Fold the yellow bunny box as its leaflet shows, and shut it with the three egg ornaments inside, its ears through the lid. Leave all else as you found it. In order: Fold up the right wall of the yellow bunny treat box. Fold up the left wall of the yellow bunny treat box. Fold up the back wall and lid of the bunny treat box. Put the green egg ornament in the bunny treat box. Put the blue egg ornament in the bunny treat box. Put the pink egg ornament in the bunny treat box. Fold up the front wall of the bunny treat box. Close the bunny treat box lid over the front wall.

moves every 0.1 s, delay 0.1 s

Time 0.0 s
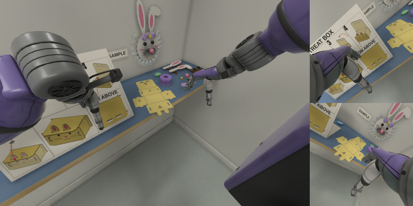C542 R544578343500600500445500584096t515488623i521606624m504606625r487607622e583475280 L455572311500600500555500416096t515512623i521394624m504394625r487393622e408544249 E467542

hold
Lm500502500
Li498500500m500519499r500511501
Li496500500m500544485r500542494
Li495500500m502554462r502563467
Lm502539457r503549448
Li498500500m502516470r502521457
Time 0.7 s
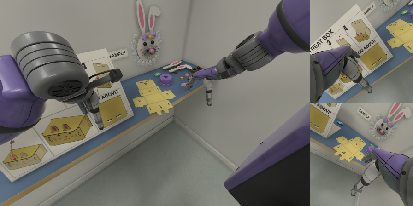C542 R544578343500600500445500584096t515488623i521606624m504606625r487607622e583475280 L455572311500600500555500416076t515512623i517395624m505448598r489451601e408544249 E467542

Lr501502478
Lm500501494r500500492
Li500501500m500500496
L499500496501507502500t500494502i500506502m500500497e493494493
L498501490501518504500t500489501i500511501e484488483
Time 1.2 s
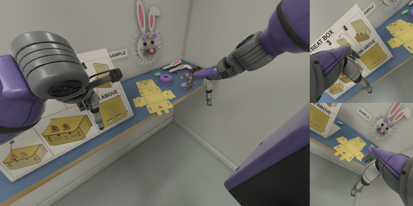C542 R544578343500600500445500584096t515488623i521606624m504606625r487607622e583475280 L455572311499600500552501415070t515511623i515397624m506456575r490460566e407543248 E467542

L497502485501526505500t500489501i500515498e479491475
L496502483501530506500t500490499i500511495e477498470
L496502483502531506500t500491495i500510488e480507469
L496503482502532506500t500489489i501510485e481510467
L496503482502532507500t501488484i500504493e482507466
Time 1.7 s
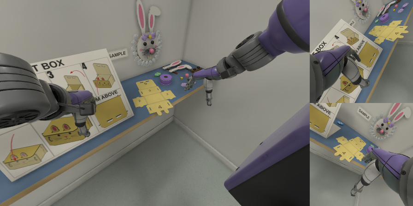C542 R544578343500600500445500584096t515488623i521606624m504606625r487607622e583475280 L453573304490599506507506400042t516494622i516417616m506456574r490460566e398542237 E467542

L495502482502532507500t500495491i500503495e484503466
L495502482502532506500t500496493i500501497e486500465
L496502482501531506500t499498500i500503498m500500499
L495502482502532507500t500499498i500500499m501500500
L495503482502532507500t500498499i500502499m500500499
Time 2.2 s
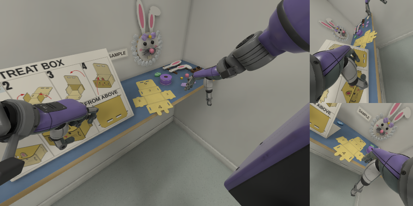C542 R545578343500600500445500584096t515488623i521606624m504606625r487607622e583475280 L450574294484597517451507413030t516484609i516423608m506456574r490460566e391543219 E467542

L495503482502532506500t500494498i501506498m500500497r500500497
L495502482501532506500t500501499i500499500m500500501r500499500
L495502483501531507500r500500501
L495502484502529506500t500503500m500500502
L496502488501521504500
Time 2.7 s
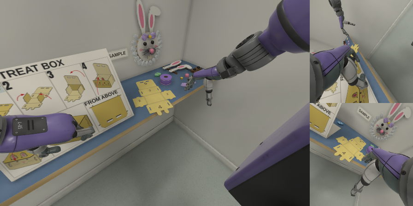C542 R544578343500600500445500584096t515488623i521606624m504606625r487607622e583475280 L448575286485594529411501454029t516484607i516423607m506456574r490460566e388543207 E467542

L498501495500509502500
hold
hold
hold
hold
R500499503501500501500
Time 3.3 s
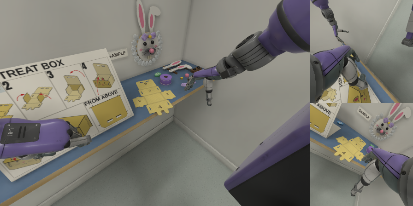C542 R544578343500600500445500584096t515488623i521606624m504606625r487607622e583475280 L447575284487594532406499466030t516484607i516422608m506456575r490460566e388544205 E467542

R500498507504501502500
R501498510506502503500
R501498513507502504500
R501498516508502504500e529522499
R501499517509503503500e533529500
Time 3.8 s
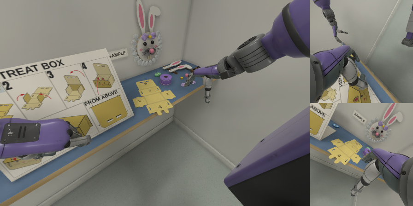C542 R544577348495599509447490584096t515488623i521606624m504606625r487607622e589479280 L447575284487594532406499466030t516484607i516422608m506456575r490460566e388544205 E467542

R501502517508504503500e535536501
R499505515506504502500e533541504
R494509511504502501500e531548507
R487513507501499500500e527553510
R480516501497496499500e521558514
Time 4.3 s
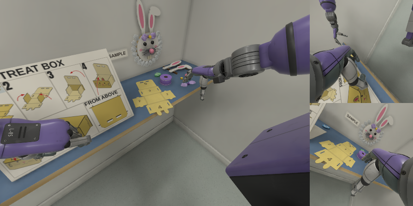C542 R543579356492598520452479585096t515488623i521606624m504606625r487607622e606498282 L447575284487594532406499466030t516484607i516422608m506456575r490460566e388544205 E467542

R471517494494491498500e513559518
R461515487493485497500e505558522
R453512480492479497500e495554526
R447506473492473497500e486550529
R445499467493469497500e479545532
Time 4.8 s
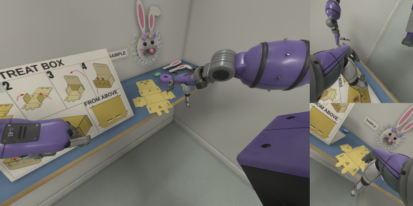C542 R524587349493600506432491572096t515488623i521606624m504606625r487607622e610528292 L447575284487594532406499466030t516484607i516422608m506456575r490460566e388544205 E467542

R446493463495465498500e473539531
R450487460497462499500e469531530
R455484458499461500500e467524528
R463482461500464501500e466517525
R469481463501465501500e466512523
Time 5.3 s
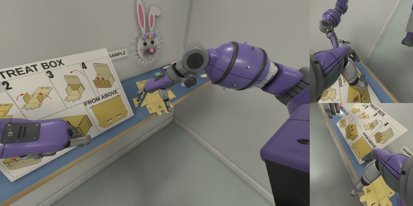C542 R498581328496600496401497515096t515488623i521606624m504606625r487607622e596547308 L447575284487594532406498466030t516484607i516422608m506456575r490460566e388544205 E467542

R477482469502470501500e472507518
R483485474503475502500
R489489480502481502500
R493492487501487501500
R497496494500494500500
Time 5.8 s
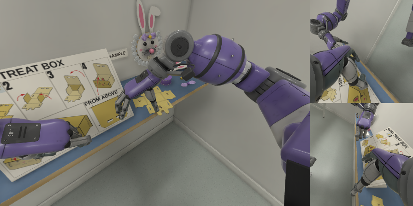C542 R488573314495600498405495469096t515488623i521606624m504606625r487607622e582551317 L447575284487594532406498466030t516484607i516422608m506456575r490460566e388544205 E467542

R499499499500498500500
hold
hold
hold
B501498500
B501494500
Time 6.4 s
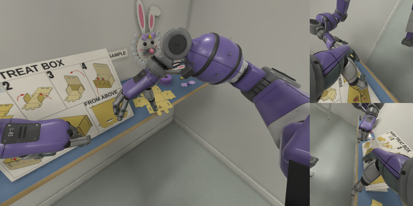C542 R488573313495600498406495466096t515488623i521606624m504606625r487607622e580551317 L447575284487594532406499466030t516484607i516422608m506456575r490460566e388544205 E467542

B502490501
B504486501
R501500500 B505482501
B506478501
B506475502
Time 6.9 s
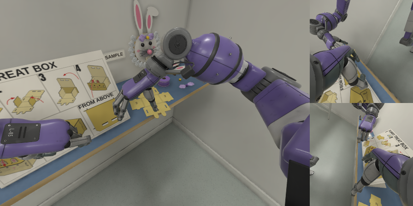C542 R488573313495600498406495466096t515488623i521606624m504606625r487607622e580551317 L447575284487594532406499466030t516484607i516422608m506456575r490460566e387544204 E467542

B507471502
B508469502
B509467502
B510465503
B510463503
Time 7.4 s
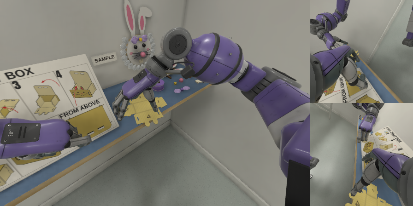C542 R488573313495600498406495466096t515488623i521606624m504606625r487607622e579551316 L447575284487594532406499466030t516484607i516422608m506456575r490460566e386544203 E467542

B510461503
B510461502
B510460502
B510460503
B510461503
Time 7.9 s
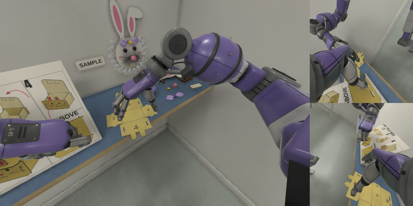C542 R488573313495600498406495466096t515488623i521606624m504606625r487607622e579551316 L447575284487594532406499466030t516484607i516422608m506456575r490460566e386544203 E467542

B510463502
B510464502
B509465503
B508468502
B508471502
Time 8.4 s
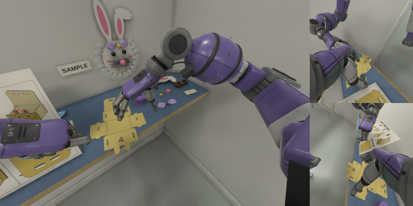C542 R488573313495600498406495466096t515488623i521606624m504606625r487607622e579551316 L447575284487594532406498466030t516484607i516422608m506456575r490460566e386544203 E467542

B507474502
B506477502
B505481501
B504485501
B503489501
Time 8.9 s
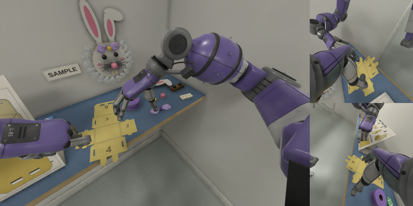C542 R488573313495600498406495466096t515488623i521606624m504606625r487607622e579551317 L447575284487594532406498466030t516484607i516422608m506456575r490460566e387544204 E467542

B502493500
hold
hold
hold
E507501
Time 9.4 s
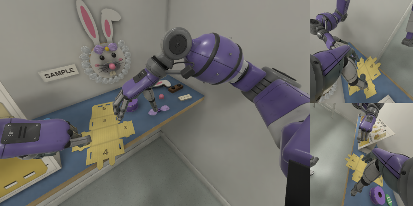C542 R488573313495600498406495466096t515488623i521606624m504606625r487607622e580551317 L447575284487594532406499466030t516484607i516422608m506456575r490460566e388544205 E467542

E529506
E561513
E591519
E607522
E604521
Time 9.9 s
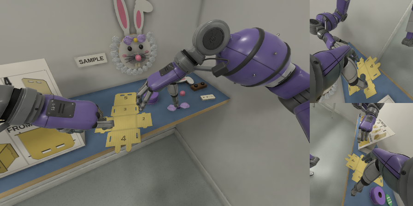C545 R510572314495600499401495490096t515488623i521606624m504606625r487607622e600550295 L463574296495594534400499490030t516484607i516422608m506456575r490460566e385543234 E482545

E580516
hold
hold
hold
hold
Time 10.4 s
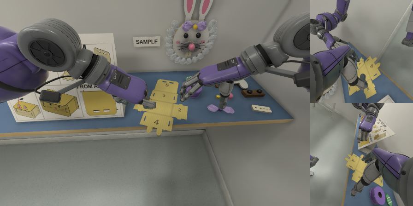C548 R538570307495600501403495524096t515488623i521606624m504606625r487607622e617549259 L488573305507594534403499524030t516484607i516422608m506456575r490460566e394541273 E501549

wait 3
Rm500499500
Ri498500500m500488501r500494501
Ri496500500m500457488r500467498
Ri495500500m501443464r502439474
Rm502458455r502446453
Ri498500500m502482467r505473451
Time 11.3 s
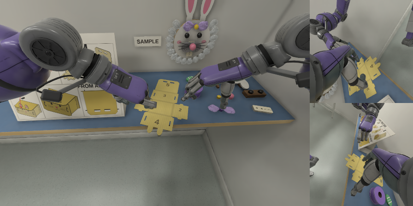C548 R538570307495600501403495524080t515488623i517606624m504561611r485567617e617549259 L488573305507594534403499524030t516484607i516422608m506456575r490460566e394541273 E501549

Rm501496487r501494474
Rm500498493
Rm500500495r500500496
R497506506t500505501i500495501 L507505503
R492517519t500510502i500490502m500500499 L520514510
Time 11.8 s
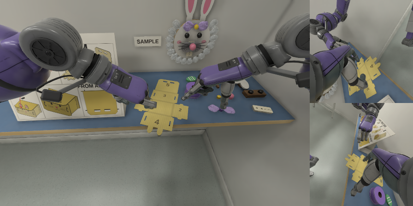C548 R538570307495600501403495524072t515488623i515606624m506544575r490540569e617549259 L488573305507594534403499524030t516484607i516422608m506456575r490460566e394541273 E501549

R487528530t500512501i500489501 L531523516
R485535535t500511499i500487495 L535529518
R487538529t500510494i500489491 L530533515
R492540518t499511487i500488484 L519536509
R496537508t501511484i500496492 L509535503
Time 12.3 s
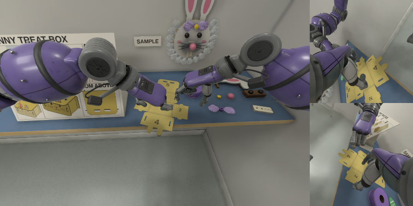C549 R531586321495600501403495524042t515507621i515584618m506544574r490540566e608559268 L503587313507594533403498524030t516484607i516422608m506456575r490460566e407550284 E501549

R499530503t500504491i500497493 L502529500e501512497
R500521501t500501498i500500499 L500521500
R500510500t499504500i500495499m500500499r500500499
Rt500501500i500499500m501500500 L500503500
Rt500504500i501495499m500500499r500500499 L500500500
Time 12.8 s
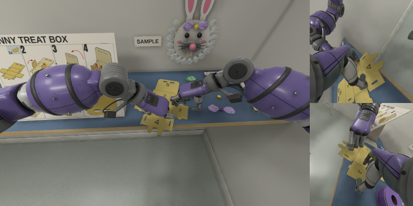C549 R531598323495600501403495524032t515514610i515579610m506544574r490540566e607563266 L504598313507594533403498524030t516484607i516422608m506456575r490460566e408554283 E501549

Rt500508499i501492497m500500497r500500497
R501503500t501511498i502490497 L500503500500501500500
R501510500500501500500t501497497i500504499m500500502r500500501 L501510500
R501514500i499508500m500500503r500500503 L501515500
R501512500t500493499 L501513500
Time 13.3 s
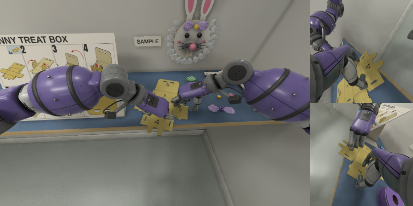C548 R531600323495600501403495525019t516523608i517570607m506544572r490540564e607563266 L504600313507594534403498525030t516484607i516422608m506456575r490460566e408555283 E501549

R500509500 L500509500
R500507500 L500507500
R500505500 L500505500
hold
hold
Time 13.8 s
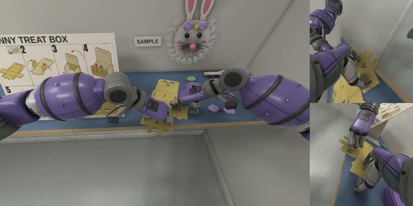C548 R531604323495600501403495525029t516516607i516578607m506544574r490540566e607565265 L504604313507594533403499525030t516484607i516422607m506456575r490460566e408558282 E501549

hold
R500501500
R500503500
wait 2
R499502501 L500504500i500499501
R497501501t500499500 L500505500
R495501502
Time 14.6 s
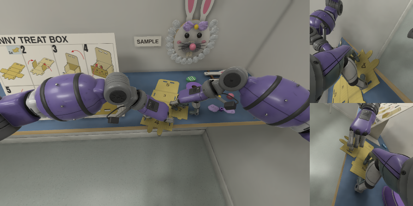C548 R531605323495600501403495525029t516516607i516578607m506544574r490540566e607565265 L504604314508594534403499525030t516484607i516423607m506456574r490460566e408558282 E501549

R495501502e498498504
R495502502 Li500499502
R496501501
R497500501
R498499501 Lt501501500
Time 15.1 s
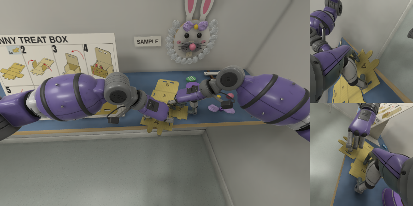C548 R529605324495600501403495525031t516515607i516578607m506544574r490540566e606565267 L504604314508594534403499525029t516484607i516423607m506456574r490460566e408558282 E501549

R498497501
R498494501t500502499 Li499497503
R497492501
R496490501t500502499
R494488501 Li499495502
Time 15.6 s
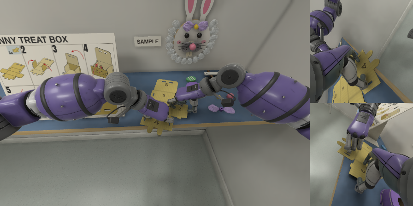C548 R529602324495600501403495525030t516515607i516578607m506544574r490540566e605564267 L504604313508594534403499525029t516484607i516424607m506456574r490460566e408558282 E501549

R493486501t500502499
R490486502
R487485503 Li499494502
R484487504 Lt499500499
R484489505 Lt499500500
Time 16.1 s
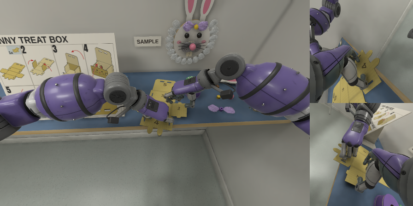C548 R524595325495600501403495525029t515517606i516578607m506544574r490540566e604563271 L504604313508594534403499525029t517484607i516423607m506456575r490460566e408558282 E501549

R484491505501500502500t500499500 Li499494503
R482492505502500503500
R481495506502500504500
R480498506502500504500
R481503507502500505500 Li499494503
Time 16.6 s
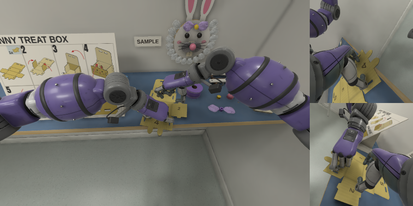C548 R515591328491600504404490525029t516517607i516578607m506544574r490540566e598563276 L504604313508594534403499525030t516484607i516423607m506456575r490460566e408558282 E501549

R481507507502500505500 Li499493503
R484511507503500505500
R487514507503500504500
R491515505502501504500
R494515504 Li499493503
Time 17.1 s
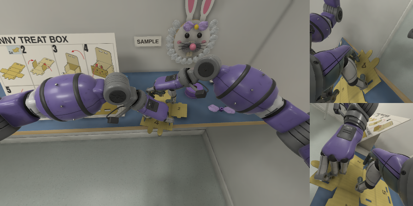C548 R505596331483598508405481524029t516517607i516578607m506544574r490540566e593568278 L504604313508594534403500525030t516484607i516423607m506456574r490460566e408558282 E501549

R496514502 L500505500
R497512501
R498509501 Li499492503
R499507501e500500500
R500505501
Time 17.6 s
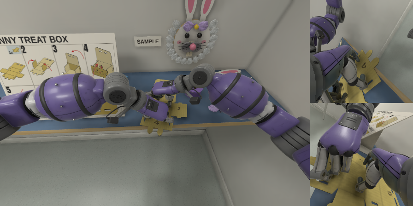C548 R503602332481598508405480525029t516517607i516578607m506544574r490540566e591571277 L504604313508594534403500525030t516484607i516422607m506456574r490460566e408558282 E501549

hold
Lt501501500
hold
R500500500
hold
R502494500500499500500 L500502500
R504482498499498499500 L500497500
R507472497499497498500 L500492500500498501500i499495503
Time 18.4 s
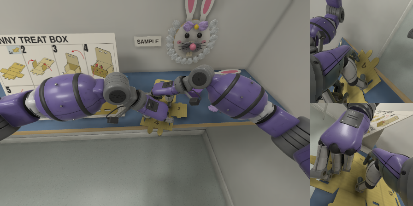C548 R504602332481598508405480524029t516517607i516578607m506544574r490540566e591571277 L504604313508594533403499525031t516484607i516420608m506456575r490460566e408558282 E501549

R508468495499496497500 L500488500500495501500t499500500
R516475494498497496500 L500488499500495501500i501505498
R527488492497498495500 Li501506497
R538500490497499495500 L500499500i501505498
R545509489497499494500
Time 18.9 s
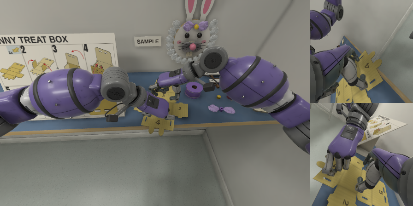C548 R511589329487599505403486520029t516517607i516578607m506544574r490540566e596564278 L504600313505594534402498520032t516484607i516420609m506456574r490460566e408556283 E501549

R542516490497500495500
R531523493498500496500e517499482
R519522496
R509512498
hold
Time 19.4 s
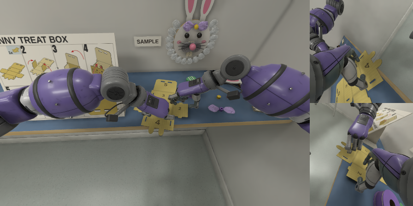C548 R530598324494600501402494520029t516517607i516578607m506544574r490540566e606563268 L504600313505594534402498520031t516484607i516422608m506456574r490460566e408556282 E501549

hold
hold
R501507501 L502504500
R503513501 L504508500500499500500
R503514500 L503510500
